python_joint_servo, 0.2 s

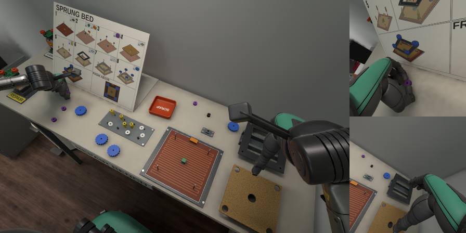R joints 76 56 -36 115 -115 103 -139, 494 -245 240, 0 0 -100, 100 0 0, 96, tips 15 -12 123, 21 106 124, 4 106 125, -13 107 122, -28 104 102. L joints 68 88 -75 114 45 -76 90, 454 475 -4, 0 1 -100, -57 -82 -1, 4, tips 18 -33 106, 18 -59 108, 6 -44 69, -9 -40 62, -21 -40 56. Torso joints 253. Base. Camera 240 -152 603, 49 26 -83, 52 -85 4
right.servo_j([1.332, 0.978, -0.629, 2.003, -2.012, 1.794, -2.418])
right.gripper.move(0.096)
right.move_thumb(0.015, -0.012, 0.123)
right.move_index(0.021, 0.106, 0.124)
right.move_middle(0.004, 0.106, 0.125)
right.move_ring(-0.013, 0.107, 0.122)
right.move_little(-0.028, 0.104, 0.102)
left.servo_j([1.194, 1.537, -1.308, 1.985, 0.794, -1.320, 1.575])
left.gripper.move(0.004)
left.move_thumb(0.018, -0.033, 0.106)
left.move_index(0.018, -0.059, 0.108)
left.move_middle(0.006, -0.044, 0.069)
left.move_ring(-0.009, -0.040, 0.062)
left.move_little(-0.021, -0.040, 0.056)
torso.move(0.253)
base.move(0.000, 0.000, 0.000)

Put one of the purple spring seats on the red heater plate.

left.servo_j([1.196, 1.537, -1.307, 1.985, 0.795, -1.322, 1.574])
left.gripper.move(0.000)
left.move_thumb(0.018, -0.035, 0.105)
left.move_index(0.019, -0.055, 0.106)
left.move_middle(0.006, -0.044, 0.067)
left.move_ring(-0.009, -0.040, 0.060)
left.move_little(-0.021, -0.041, 0.054)
